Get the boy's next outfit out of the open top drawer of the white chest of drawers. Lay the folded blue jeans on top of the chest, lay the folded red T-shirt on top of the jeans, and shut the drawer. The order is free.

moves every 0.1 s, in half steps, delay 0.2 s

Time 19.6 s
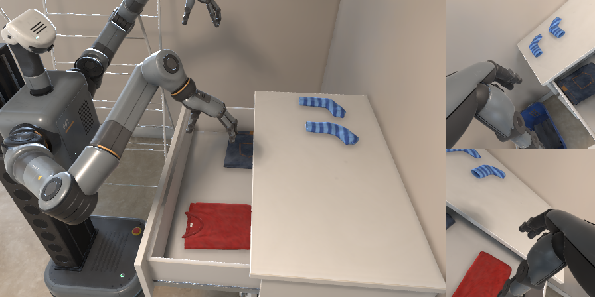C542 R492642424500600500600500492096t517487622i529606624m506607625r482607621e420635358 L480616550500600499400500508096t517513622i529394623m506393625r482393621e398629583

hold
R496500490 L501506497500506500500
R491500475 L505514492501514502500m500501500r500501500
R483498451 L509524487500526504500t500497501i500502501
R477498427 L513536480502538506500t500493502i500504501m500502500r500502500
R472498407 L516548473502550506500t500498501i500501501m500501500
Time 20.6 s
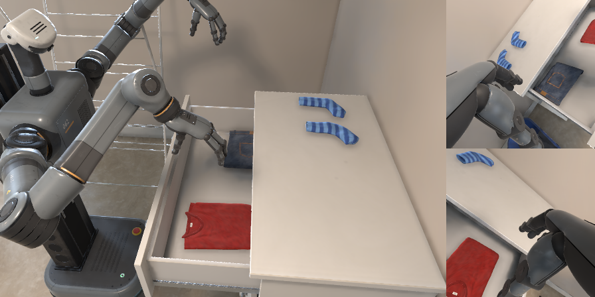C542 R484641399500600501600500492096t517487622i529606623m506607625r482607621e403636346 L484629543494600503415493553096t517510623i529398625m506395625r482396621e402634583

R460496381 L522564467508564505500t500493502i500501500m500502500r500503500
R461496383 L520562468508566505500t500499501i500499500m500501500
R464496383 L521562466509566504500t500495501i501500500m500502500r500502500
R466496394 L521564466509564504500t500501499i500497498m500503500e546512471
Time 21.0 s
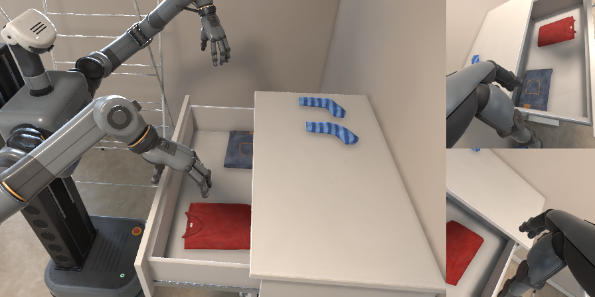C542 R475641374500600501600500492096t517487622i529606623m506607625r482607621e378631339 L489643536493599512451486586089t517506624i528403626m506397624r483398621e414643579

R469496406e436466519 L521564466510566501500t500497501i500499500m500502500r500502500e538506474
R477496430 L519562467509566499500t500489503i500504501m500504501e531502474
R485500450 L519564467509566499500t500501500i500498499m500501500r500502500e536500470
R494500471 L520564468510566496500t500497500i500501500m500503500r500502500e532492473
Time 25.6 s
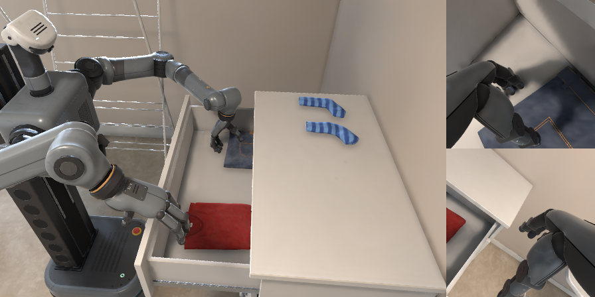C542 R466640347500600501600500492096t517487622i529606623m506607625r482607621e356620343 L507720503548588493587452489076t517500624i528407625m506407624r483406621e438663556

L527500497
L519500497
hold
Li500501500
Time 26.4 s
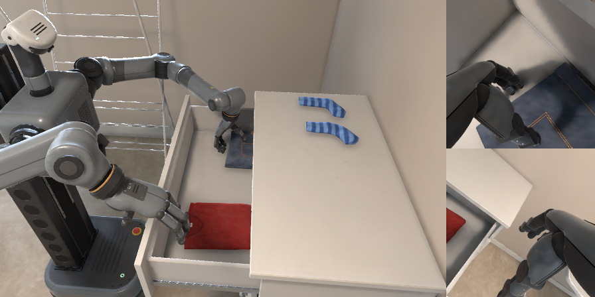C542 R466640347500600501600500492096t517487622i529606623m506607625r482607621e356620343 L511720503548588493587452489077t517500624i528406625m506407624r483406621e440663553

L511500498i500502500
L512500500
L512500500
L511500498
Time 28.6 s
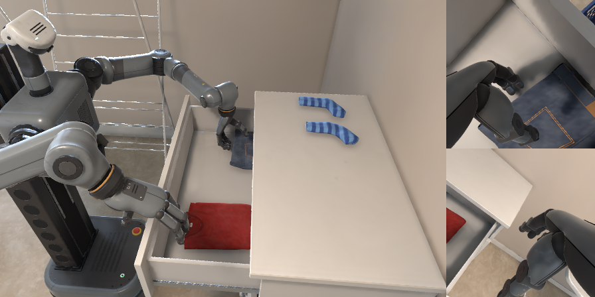C542 R466640347500600501600500492096t517487622i529606623m506607625r482607621e356620343 L514714502564576491576435491071t517494624i528406624m506407624r484412621e436662559

L510486501496500472500r500501500
L512490500495500470500i500503501r500501500
L513496499495500470500t500496500i500506501m500506501r500501500
L516502499497500476500t500494500i500506500r500501500
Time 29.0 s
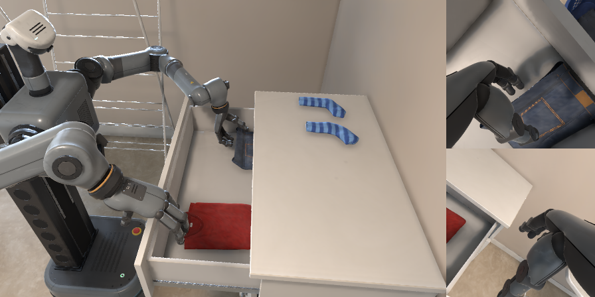C542 R466640347500600501600500492096t517487622i529606623m506607625r482607621e356620343 L515708503577562490562422492069t517494624i528409624m506407624r484413621e432661564

L518510498498500482500t500493500i500505500m500504501r500501500
L518518498500500496500t500491500i500505500m500503501r500502500
L513524499502500511500t500491499i500506499m500503500
L508518497501500521500t500496499i500504499m500504500
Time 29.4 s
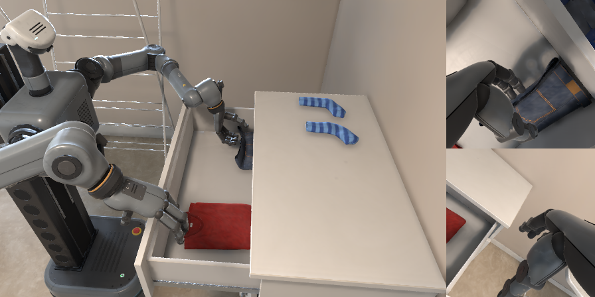C542 R466640347500600501600500492096t517487622i529606623m506607625r482607621e356620343 L517706502587548488548413494055t517489624i527417625m506417624r484414621e429662568

L504518500502500525500t500497500i500504500m500505500r500501500
L504518500503500527500t500498500i500503500m500505500
L504522500504500528500t500497500i500504500r500501500
L502518499504500526500t500496499i500504500m500504500
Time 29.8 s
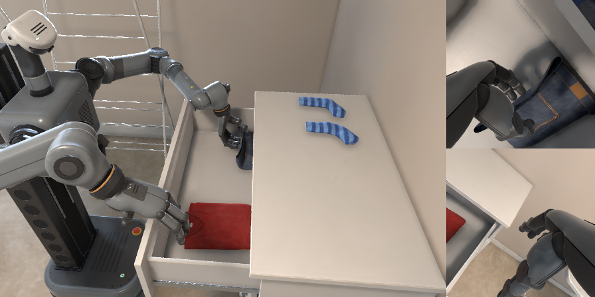C542 R466640347500600501600500492096t517487622i529606623m506607625r482607621e356620343 L519711502580560489559420493044t517482623i526422624m506420624r484415621e433662563

L499514498502500522500m500503500r500501500
L496510500502500515500t500496500i500503500m500503500
L494506502t500496500i500504500m500503500r500501500
L494502502499500503500t500502501i500501500m500501500r500502500
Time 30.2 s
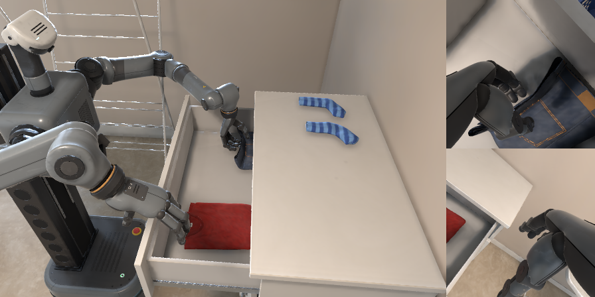C542 R466640347500600501600500492096t517487622i529606623m506607625r482607621e356620343 L519715502568573491572431491036t517478623i526427624m506425624r484416621e438663557

Lt500499500i500504500m500504500r501508500
L500500500500500500500t500498500m500504500r501512500
Lt500497500i500504500m500504500r500505500
Li500504500m500504500r500505500
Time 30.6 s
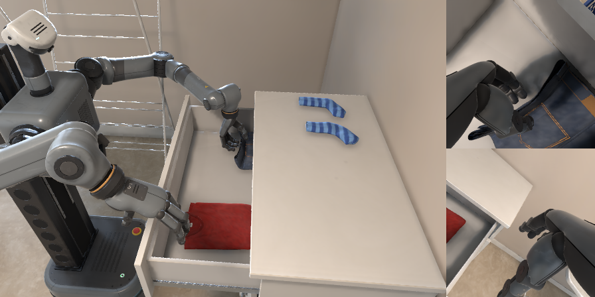C542 R466640347500600501600500492096t517487622i529606623m506607625r482607621e356620343 L518716502564576491576435491031t517476623i526430624m506429624r484419621e438663556

Lt500498500i500504500m500504500r500505500
Lt500497500i500504500m500504500
Li500499500m500504500r500505500
Lt500502500m500504500r500505500
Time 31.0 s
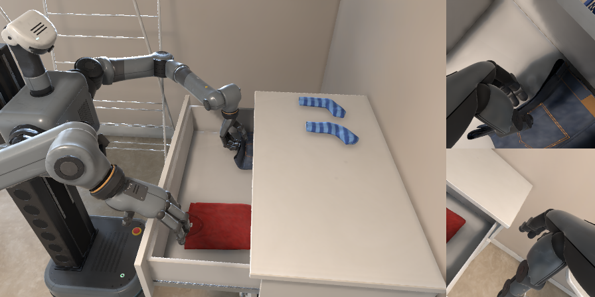C542 R466640347500600501600500492096t517487622i529606623m506607625r482607621e356620343 L518716502564576491576435491023t517473623i525434624m506433624r485427621e438663556

Lt500492498i500506498m500502499r501508500
Lt502479493i499513496m500505497r501508500
Lt503467487i498519494m500508496
Lm500509496r500505498
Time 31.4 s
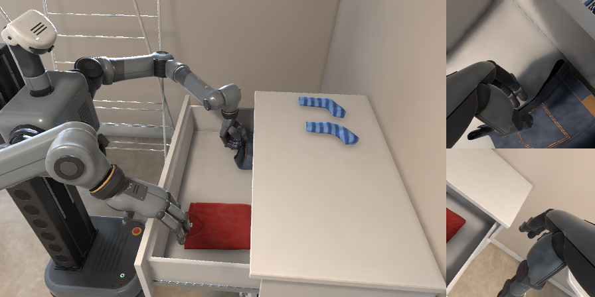C542 R466640347500600501600500492096t517487622i529606623m506607625r482607621e356620343 L518716502564576491576435491021t517473623i525435624m506436625r486435621e438663556

Li498519494r501507498
Li498519493m500510497
Lr500506498
Lr501507497
hold
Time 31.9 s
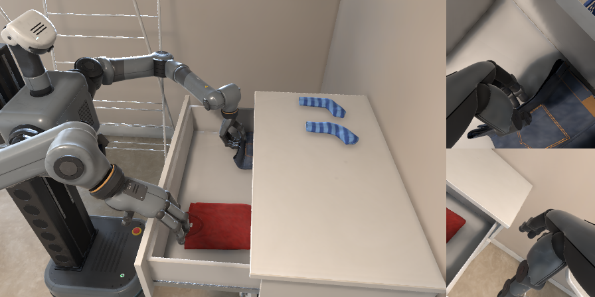C542 R466640347500600501600500492096t517487622i529606623m506607625r482607621e356620343 L518716502564576491576436491016t517470623i525437624m506437624r486439621e438663556

L502500499
L494490494
L484476489500500496500
L469456484498500494500
L457442477498500494500e488472522
L452430473499498491500
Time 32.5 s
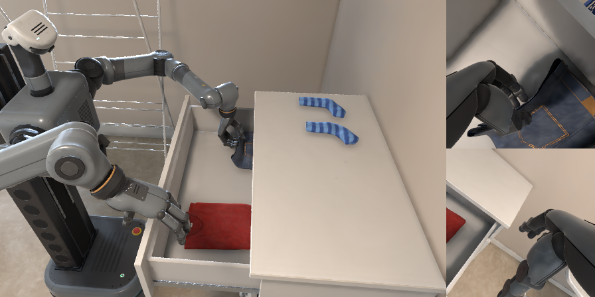C542 R466640347500600501600500492096t517487622i529606623m506607625r482607621e356620343 L515713501565575491575434491016t517469623i525437624m506437625r486439621e437662557

L455426469499498491500
L460422466497498488500
L468416464498500482500
L473404458497500473500
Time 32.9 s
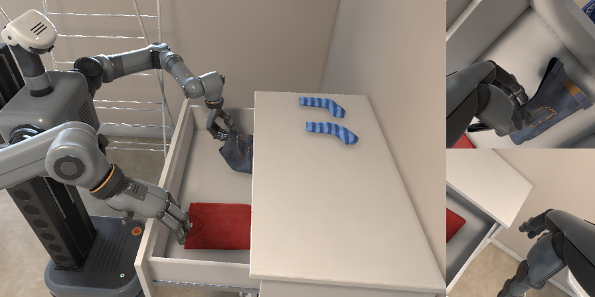C542 R466640347500600501600500492096t517487622i529606623m506607625r482607621e356620343 L506697494570571491570429492016t517469623i525437624m506437625r486439621e435656561

L481394451496498464500
L487390449496498460500
L493390448496498460500
L496392448496498460500
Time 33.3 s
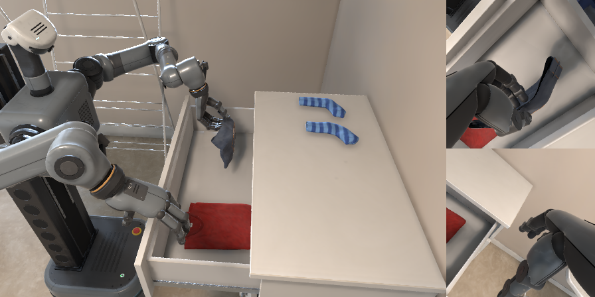C542 R466640347500600501600500492096t517487622i529606623m506607625r482607621e356620343 L501676485584553490553415495016t517469623i525437624m506437625r486439621e435650561

L499398449495498463500t505471488m500510496r500506498
L508416450495500465500
L525438449497500469500
L549464446498498478500
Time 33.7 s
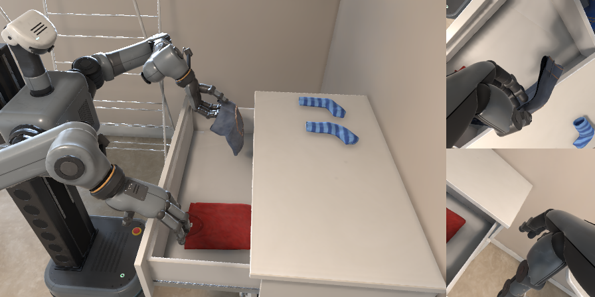C542 R466640347500600501600500492096t517487622i529606623m506607625r482607621e356620343 L500652473596527490526404498016t517469623i525437624m506437625r486439621e439644555

L569482440498498485500
L585498432499500487500
L598506426499500484500
L604508425499500484500
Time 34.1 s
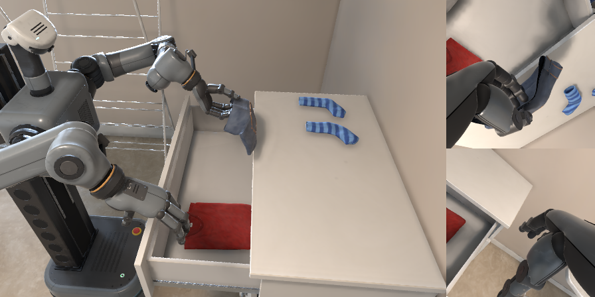C542 R466640347500600500600500492096t517487622i529606623m506607625r482607621e356620343 L512644461599512491512401500016t518469623i525437625m506437624r486439621e445641544

L605510427499500487500
L602510429499500487500
L596510430499500487500
L583510440499500487500
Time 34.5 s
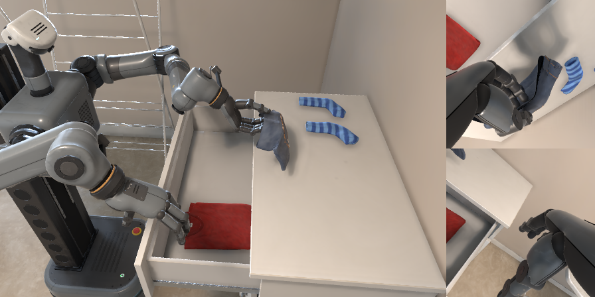C542 R466640347500600500600500492096t517487622i529606623m506607625r482607621e356620343 L532645446600502492502400501016t518469623i525437625m506437624r486439621e450642524

L569508452498500489500
L548506467500502493500
L530504481500502496500
L515504493
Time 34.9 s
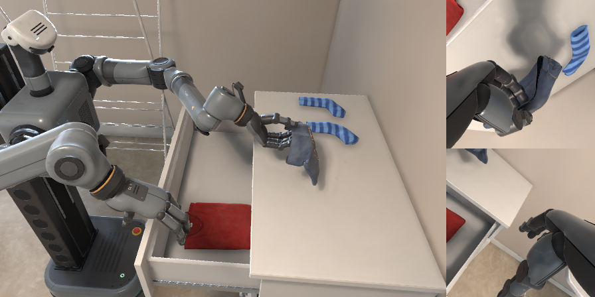C542 R466640347500600501600500492096t517487622i529606623m506607625r482607621e356620343 L551646432599492493493400502016t518469623i525437625m506437624r486440621e449642502

L504500500499500498500
Lt502471488m500509495
hold
L498502501
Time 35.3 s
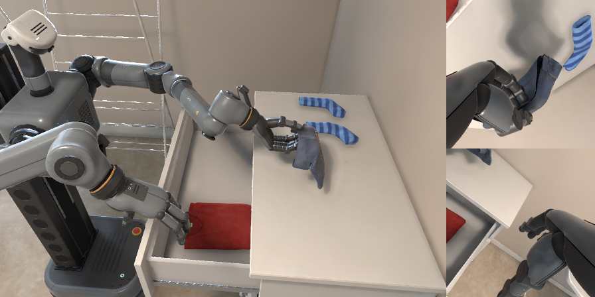C542 R466640347500600501600500492096t517487622i529606623m506607625r482607621e356620343 L554646430599491493491400502016t518469623i525437625m506437624r486440621e447643495

L493516500
L484528501501500502500
L467536504500500512500
L451536505501500523500
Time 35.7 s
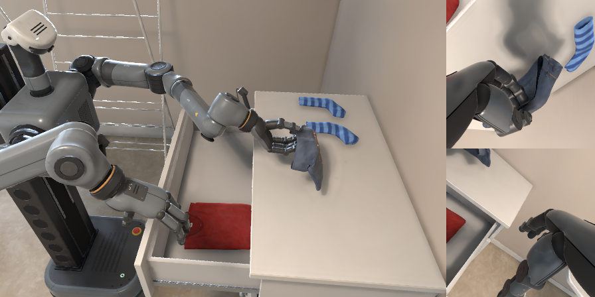C542 R466640347500600501600500492096t517487622i529606623m506607625r482607621e356620343 L553648430599491493491400502016t517469623i525437624m506437624r486439621e448643496

L442540506500500531500
L441542504502500534500e503496519
L450542503502500537500
L463540502502500537500
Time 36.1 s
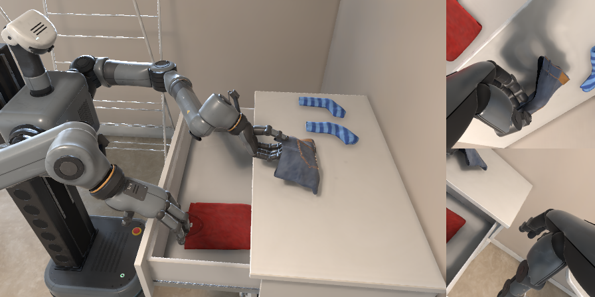C542 R466640347500600501600500492096t517487622i529606623m506607625r482607621e356620343 L542658431599509492509400500016t517469623i525437624m506437624r486439621e449645502

L477536501502500534500
L484530501502500529500t503478492i499514495m500507497r500505498
L491522501502500522500t501492498i500505499m500502499r500502500
L496516500501500516500t500501500i500499500m500499500r500499500
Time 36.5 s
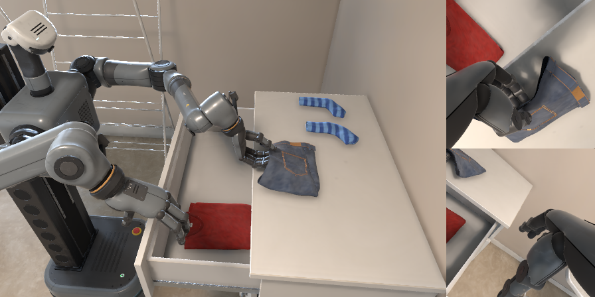C542 R466640347500600501600500492096t517487622i529606623m506607625r482607621e356621343 L535667431594533493533406498016t517469623i525437624m506437624r486439621e449645502

L497510499i500499500m500499500r500498500
Lt500501500i500498500m500498500r500498500
Lt500502500i500498500m500498500r500498500
Lt500506500i501495500m500494500r500495499
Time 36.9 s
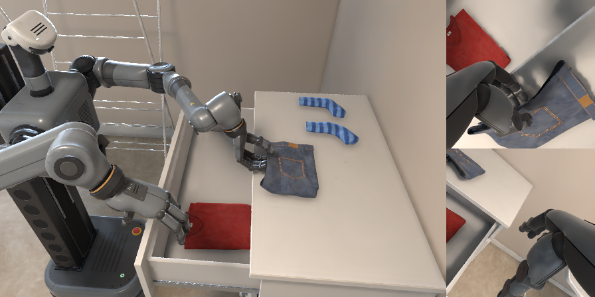C542 R466640347500600501600500492096t517487622i529606623m506607625r482607621e356621343 L534671431590542493542409498020t517472623i525435625m506435624r486437622e448645499

Lt500508500i501493500m500493500r499494499
Lt500506500r499492499
Lr499494500
Lt500501501
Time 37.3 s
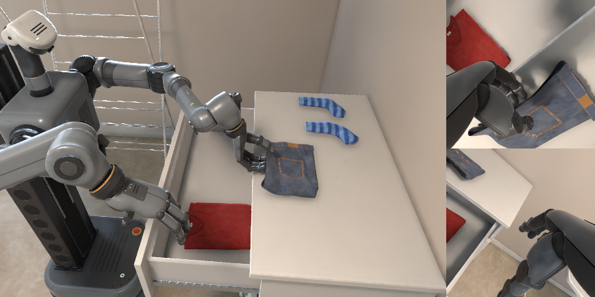C542 R466640347500600501600500492096t517487622i529606623m506607625r482607621e356621343 L534671431590542493542409498030t517477623i526430625m506430624r485432621e448645499

Lr500499500
R499502503500498500500t500501500i500499500 L498498501t500501500i500499499m500499500r500499500
R506510513499492503500m500499500 L484496501t500501500i500499500
R513522528500484504500t500502501i500499501m500498500r500498500 L466496502t500502500i500498500m500498500r500498500
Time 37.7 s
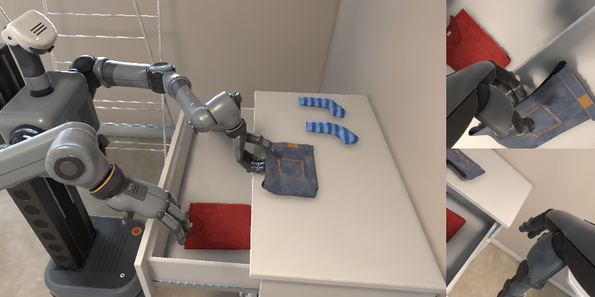C542 R466640347500600501600500492096t517487622i529606624m506607625r482607621e356621343 L534671431590542493542409498037t517480624i526427625m506427624r485426621e448645499

R521540548500470507500t500501500 L451492505t500503500i500497500m500497500r500497500
R528556567499458510500t500502501i500497501m500496500r500496500 L447484505
R535570582498448511500t500502501m500497500 L454464503500494504500t500504500i500497500m500497500r500497500
R540578590496444512500t500504501i500499500 L466444502500488507500
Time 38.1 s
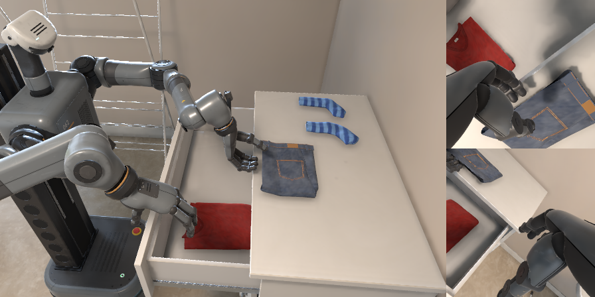C542 R469647355495600500599504509096t517489622i529604624m506605625r482605621e361623341 L526669432590542493542409498042t517482624i526424625m506424624r485423621e450646504

R543582594494442513500t500506501r500498500 L473424505501484509500t500504500i500497500m500497500r500497500
R541582595494440513500t500510502i500499500m500499500r500496500 L476418515502482511500t500502500
R539580599491440513500t500502500i500500499m500496500e606560518 L473430536500482512500t500504500i500496500m500496500r500496500
R539580599490440511500t500506501m500498500r500496500e605552531 L472452560499480513500t500502500i500498500m500498500r500498500e498472534
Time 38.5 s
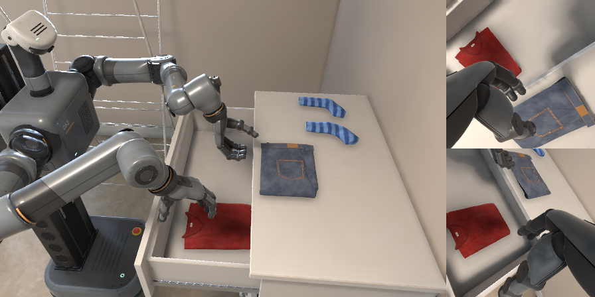C542 R477662371488599494589513544090t517493624i528598626m506603625r482602621e379635338 L519659433589546499546411501048t516485624i526421625m506421625r485421621e449641505

R540580600489440509500t500498499i501506498m500498500r500498500 L471470589498478511500t500504500i500496500m500496500r500496500e498460575
R540582600488440507500t500501499i500504498m500495500r500496500 L467484608498478511500t500502500i500498500m500498500r500498500e490448604
R536582598487440506500i500503498 L464492620499478513500t500505500i500495500m500495500r500495500e479450613
R530584597486442504500t500502500i500503498m500495500r500496500 L463494621500478514500t501502500i500498500m500498500r500498500e472460605
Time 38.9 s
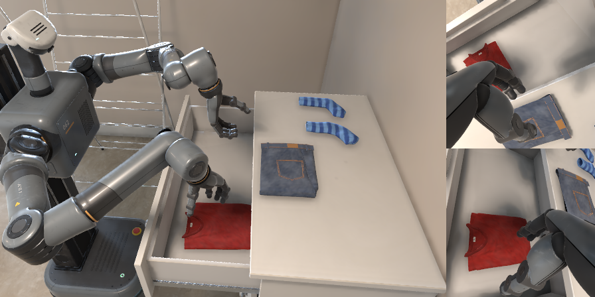C542 R486679392485597481559524577082t517499624i528594627m506600625r483597621e403648344 L512647445584553511552415509054t516489624i527418625m506418624r484418621e449632511

R525590593487450501500i500503498m500497500r500498500 L463494621497478514500t501505500i500495500m500495500r500495500e464462601
R521594586487458501500i500504498 L463494621497476514500t500502500i500498500m500498500r500498500e456472599
R514586574488470500500t500502500i501507498 L463494621497476514500t500505500i500495500m500495500r500495500e457488589
R508576561490480499500t500511500i500503499m500497500 L464494622494476513500t500503500i500498500m500498500r500498500e455498585
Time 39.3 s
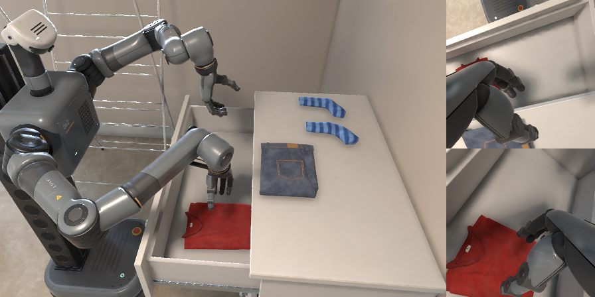C542 R494701414493593464517536592077t517500624i528594627m506594624r483593621e421657358 L504646475575561525558421521064t517493624i527413625m506413625r484412621e443623535

R505556542493488500500t499500500i500504498m500499500 L464494622494476513500t500505500i500495500m500495500r500495500
R502536525494492499500i500503498 L463492621494476513500t500503500i500498500m500498500r500498500
R500518512i500504498m500501500 L463494621494476513500t500505500i500495500m500495500r500495500
Ri500504498 L464494622495476510500t500503500i500498500m500497500r500498500
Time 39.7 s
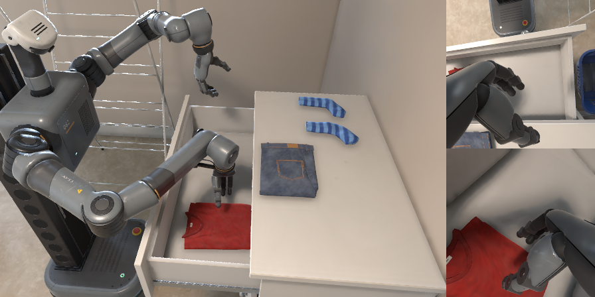C542 R496714425498591458504542590070t517506624i528594627m506592624r483593621e429663369 L497644498566568533560427532071t517497624i528409625m506409625r483409621e433622554

Rt500499500i500504498 L464494622495476510500t500505500i500495500m500495500r500495500e433500559
Ri500504498 L465492617493478511500t500503500i500497500m500497500r500497500
Rt501508501m500498500 L469492605494480509500t500504500i500496500m500496500r500496500
Rt501518500i500498500m500495500 L476496589495482508500m500497500r500497500
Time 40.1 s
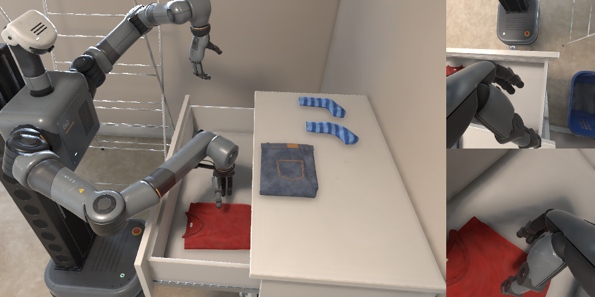C542 R496717427499590457503543590076t516500624i528593627m506593624r483593621e430664371 L488643528552576540558434548083t517503624i528404625m506404625r483404621e420623569

Rt501527499i500493501m500492500 L481496564497486507500t500502500i500498500
Rt500493499i501508497m500502500 L488498541498492504500
Ri501510497 L495498518
Ri501511497 L499498506
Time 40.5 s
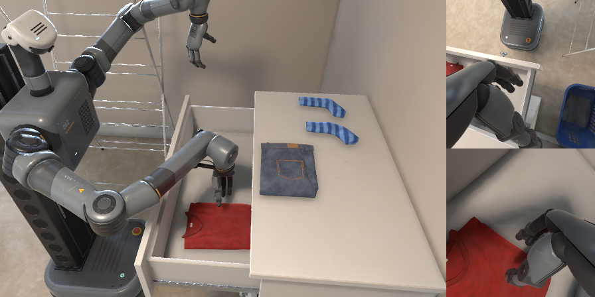C542 R496716427499590457503543590050t517520624i527586628m506587625r483593621e430664371 L482642545543580542556440557089t516506624i528400625m506401625r483400621e410624576

Ri501505497
hold
hold
R498504501t500499500i500498499
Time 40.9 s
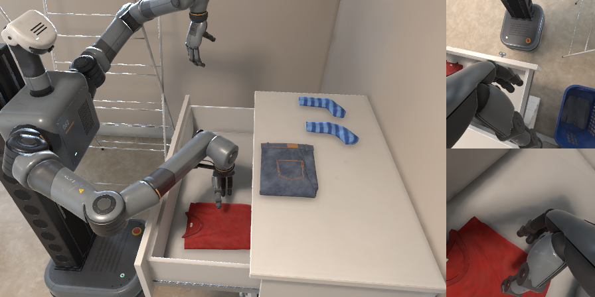C542 R496716427499590457503543590076t517501624i528595626m506593624r483593621e430664371 L482642547543580542555440557090t516507624i528400625m506400625r483400621e409624577

R498508501i500496500
R498510501
R499510503
R499510503498498501500
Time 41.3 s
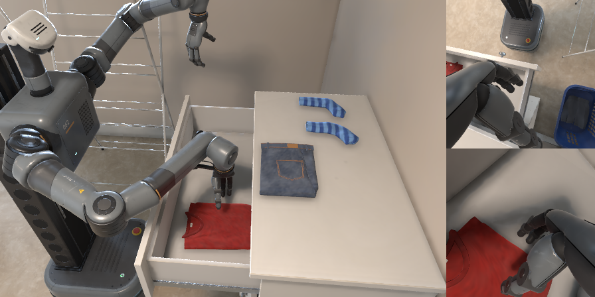C542 R496718427499590457503543590076t517500624i528594625m506593624r483593621e430664371 L482642547543580542555440557090t516507624i528400625m506400625r483400621e409624577

R498508501
R498508501
R500510500
R500510500
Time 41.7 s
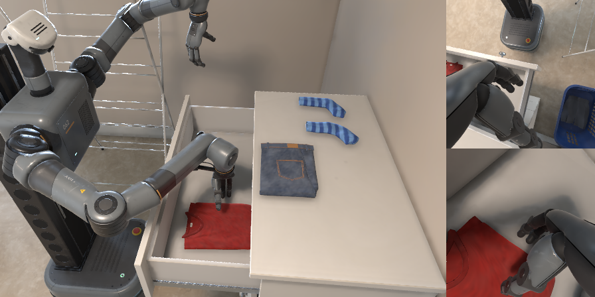C542 R496720427499590456502544590076t517500624i528593625m506593624r483593621e430665371 L482642547543580542555440557090t516507624i528400625m506400625r483400621e409624577

R500510500
R500510500
R500500500
Ri500501500
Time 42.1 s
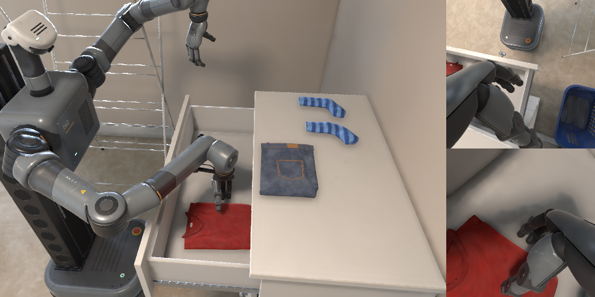C542 R496722427499590456502544590076t517500624i528593625m506593624r483593621e430666371 L482642547543580542555440557090t516507624i528400625m506400625r483400621e409624577

hold
hold
Ri500501500
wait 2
R500500488
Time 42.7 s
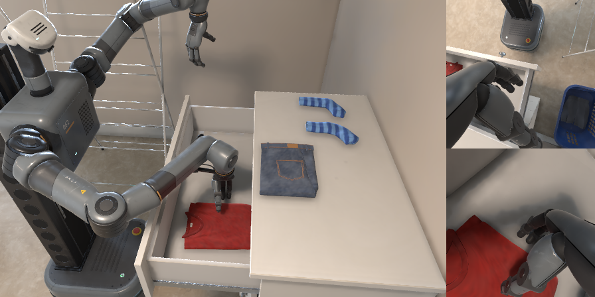C542 R496722427499590456502544590076t517500624i528592625m506593624r483593621e430666371 L482642547543580542555440557090t516507624i528400625m506400625r483400621e409624577

R500498474
R499498461
R498500452
R499500446
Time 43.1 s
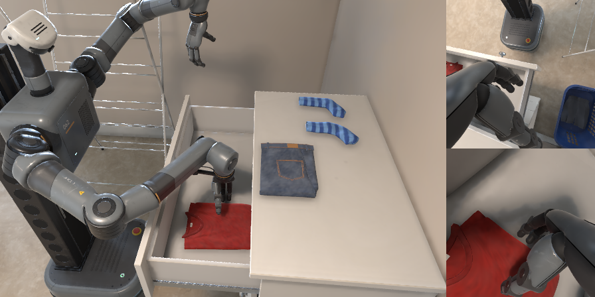C542 R496721424499590456502544590076t517500624i528593625m506593624r483593621e429666370 L482642547543580542555440557090t516507624i528400625m506400625r483400621e409624577

R501498445
R499500446
R499500446
R500500451
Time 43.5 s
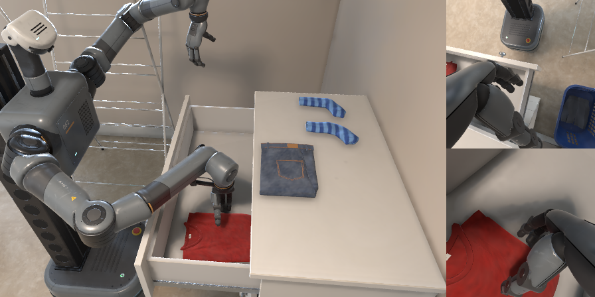C542 R496721412499590456502544590076t517500624i528593625m506593624r483593621e425666364 L482642547543580542555440557090t516507624i528400625m506400625r483400621e409624577

R499500458
R499500472
hold
hold
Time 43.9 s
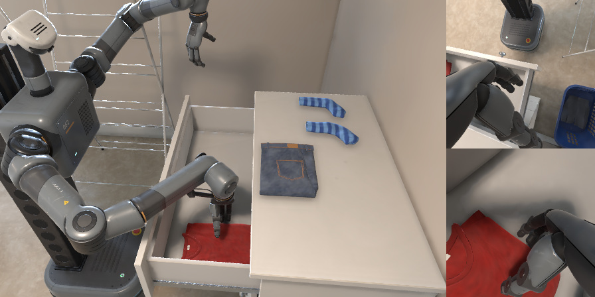C542 R495721403499590456502544590076t517500624i528593625m506593624r483593621e421665360 L482642547543580542555440557090t516507624i528400625m506400625r483400621e409624577

hold
hold
R499500498
R500500496500502500500
R499498491
